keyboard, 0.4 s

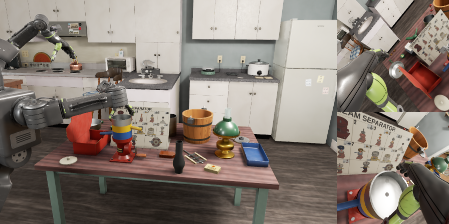R -285 474 1421, -1 100 0, 73 1 68, 96, tips 14 -28 114, 21 121 115, 4 120 117, -12 116 115, -28 114 95. L -591 137 1430, 0 100 0, -44 0 -90, 96, tips 15 29 113, 21 -122 114, 4 -122 115, -13 -123 111, -29 -119 91. Base. Camera 748, 0 30 95, 100 -1 0

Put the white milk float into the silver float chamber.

R> a48 r28 s34 thumb 1 10 6 index 0 -13 5 middle 0 -14 3 ring 0 -13 2 little 0 -8 5
